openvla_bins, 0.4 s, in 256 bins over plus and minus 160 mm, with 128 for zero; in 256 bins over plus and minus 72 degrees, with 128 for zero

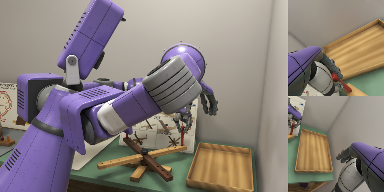R 182 63 986, 0 97 26, 76 -17 63, 96, tips 15 -12 123, 21 106 124, 4 106 125, -13 107 122. L 194 170 1439, 1 97 23, -100 -2 10, 4, tips 15 -34 124, 24 -54 126, 6 -53 125, -10 -43 56. Base. Camera 699, 0 -97 -26

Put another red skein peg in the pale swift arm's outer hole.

128 128 128 128 128 128 255 128 128 128 128 128 128 128 128 128 128 128 128 128 134 130 128 128 128 0 128 128 128 128 128 128 128 128 128 128 128 128 128 128 128
